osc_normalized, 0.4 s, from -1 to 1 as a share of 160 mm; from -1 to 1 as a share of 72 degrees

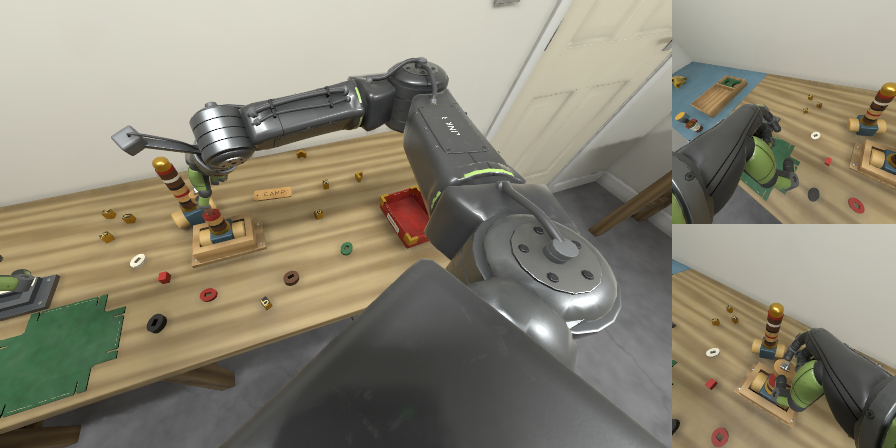R 516 -70 175, 10 37 -92, 96 -27 -1, 13, tips 17 27 107, 18 65 108, 6 45 63, -10 42 56, -22 42 51. L 483 175 236, 16 -35 -92, -91 -41 0, 30, tips 16 -16 107, 16 -78 107, 6 -43 74, -10 -40 66, -21 -39 60. Base. Head -41 53. Camera 78 -48 548, 45 -40 -80, -66 -75 0

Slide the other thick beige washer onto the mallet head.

[-0.001, 0.003, -0.253, 0.000, 0.000, 0.000, 1.00, 0.000, 0.000, 0.000, 0.000, 0.000, 0.000, 0.000, 0.000, 0.000, 0.000, 0.000, 0.000, 0.000, 0.000, 0.000, 0.000, 0.000, 0.000, 0.000, 0.000, 0.000, 0.38, 0.000, 0.000, 0.000, 0.000, 0.000, 0.000, 0.000, 0.000, 0.000, 0.000, 0.000, 0.000, 0.000, 0.000, 0.000, 0.000, 0.000, 0.000, 0.000, 0.000]
